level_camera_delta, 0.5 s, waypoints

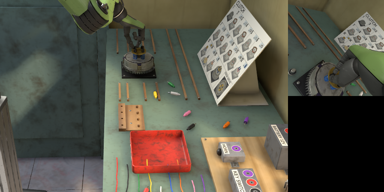R -15 705 1529, 8 99 -10, 93 -4 36, 0, tips 18 36 124, 16 56 125, 6 44 69, -10 41 61. Base. Camera 814, 2 53 85, 100 -3 0

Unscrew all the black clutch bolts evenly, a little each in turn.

R498502502474404474500t496515494i502486494m500500494r500501496 B500500500
